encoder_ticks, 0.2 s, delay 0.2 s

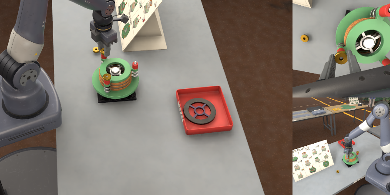R joints -17 28 108 -1 44 4, 405 104 944, 0 -1 -100, 22 -97 1, 28. Torso joints 541. Base. Camera -95 -1137 2277, 31 56 -77, 90 -44 5
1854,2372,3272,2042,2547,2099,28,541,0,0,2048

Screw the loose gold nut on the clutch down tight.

1852,2371,3275,2045,2542,2680,0,541,0,0,2048
